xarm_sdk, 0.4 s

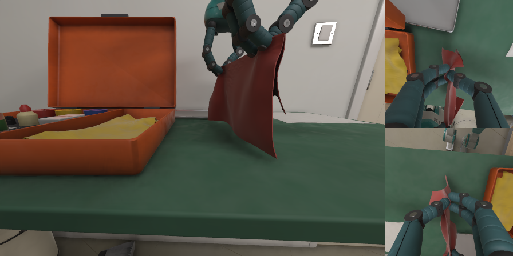R 378 -30 1045, 1 -1 -100, -28 96 -1, 0, tips 0 -7 143, 12 7 144, -12 6 145. L 545 17 1044, 0 1 -100, 28 -96 -1, 0, tips 0 4 142, 12 -6 145, -12 -7 144. Base. Head 12 14. Camera 190 19 981, 95 19 -25, 20 -98 0
right.set_servo_cartesian([378.3, -30.2, 1044.9, -179.4, 0.2, -163.7])
right.set_gripper_position(0)
right.move_thumb(0.0, -6.9, 143.0)
right.move_index(11.5, 6.9, 144.2)
right.move_middle(-11.5, 6.4, 145.3)
left.set_servo_cartesian([545.1, 17.5, 1043.8, -179.7, -0.2, 16.4])
left.set_gripper_position(0)
left.move_thumb(0.0, 4.3, 142.2)
left.move_index(11.5, -6.4, 144.8)
left.move_middle(-11.5, -7.5, 144.4)
base.move(0.0, 0.0, 0.0)
head.move(11.6, 14.2)

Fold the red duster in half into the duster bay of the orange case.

right.set_servo_cartesian([368.2, 0.1, 1028.0, -179.8, 0.2, -165.5])
right.set_gripper_position(2)
right.move_thumb(0.0, 12.8, 131.2)
right.move_index(11.5, -5.5, 137.8)
right.move_middle(-11.5, -11.3, 137.1)
left.set_servo_cartesian([537.0, 44.3, 1027.7, -179.7, -0.3, 14.5])
left.set_gripper_position(1)
left.move_thumb(0.0, -13.8, 131.1)
left.move_index(11.5, 10.3, 136.6)
left.move_middle(-11.5, 5.6, 138.1)
base.move(0.0, -0.2, 0.0)
